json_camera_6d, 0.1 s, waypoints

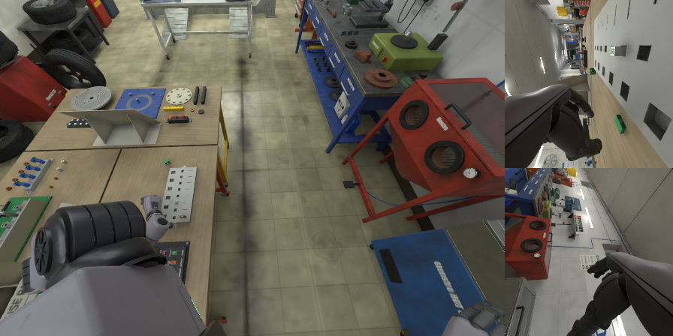R 507 361 363, 95 17 25, 19 -98 -4, 96, tips 15 -12 123, 26 105 124, 5 106 125, -16 106 122, -40 102 103. L -543 187 876, -81 13 57, -9 94 -34, 24, tips 15 -20 124, 23 -73 125, 5 -43 74, -11 -40 66, -27 -37 60. Base. Camera 1763, 0 -49 -87
{"right": {"position": [0.507, 0.361, 0.363], "rotation": [-0.240, -0.088, 0.967, 0.187, -0.981, -0.043], "gripper": 0.096, "thumb": [0.015, -0.012, 0.123], "index": [0.026, 0.105, 0.124], "middle": [0.005, 0.106, 0.125], "ring": [-0.016, 0.106, 0.122], "little": [-0.040, 0.102, 0.103]}, "left": {"position": [-0.543, 0.187, 0.876], "rotation": [0.574, 0.322, 0.753, -0.086, 0.938, -0.335], "gripper": 0.024, "thumb": [0.015, -0.020, 0.124], "index": [0.023, -0.073, 0.125], "middle": [0.005, -0.043, 0.074], "ring": [-0.011, -0.040, 0.066], "little": [-0.027, -0.037, 0.060]}, "base": [0.000, 0.000, 0.000]}

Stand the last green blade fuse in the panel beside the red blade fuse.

{"right": {"position": [0.508, 0.361, 0.363], "rotation": [-0.240, -0.091, 0.966, 0.187, -0.981, -0.046], "gripper": 0.096, "thumb": [0.015, -0.012, 0.123], "index": [0.026, 0.105, 0.124], "middle": [0.005, 0.106, 0.125], "ring": [-0.016, 0.106, 0.122], "little": [-0.040, 0.102, 0.103]}, "left": {"position": [-0.547, 0.189, 0.876], "rotation": [0.568, 0.320, 0.758, -0.083, 0.939, -0.334], "gripper": 0.024, "thumb": [0.015, -0.019, 0.124], "index": [0.023, -0.073, 0.125], "middle": [0.005, -0.043, 0.075], "ring": [-0.011, -0.041, 0.067], "little": [-0.027, -0.038, 0.059]}, "base": [0.000, 0.000, 0.000]}
